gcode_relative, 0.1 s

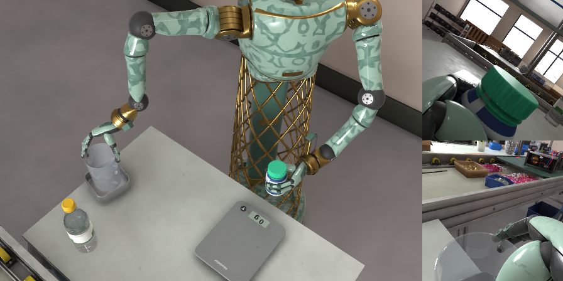R 266 -574 136, 53 -18 -83, -30 -95 2, 81, tips 13 -14 101, 18 87 105, 3 82 106. L 344 -94 73, -17 -98 -13, -98 18 -4, 37, tips 13 -16 103, 17 -67 104, 4 -65 104. Camera 1086 -331 1182, -63 6 -78, 10 99 -1

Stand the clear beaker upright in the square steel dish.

T1 G91 G1 X-0.5 Y0.0 Z-3.4 A0.0 B0.0 C0.0 S71.3
T2 G91 G1 X0.0 Y0.0 Z0.0 A0.0 B0.0 C0.0 S22.8
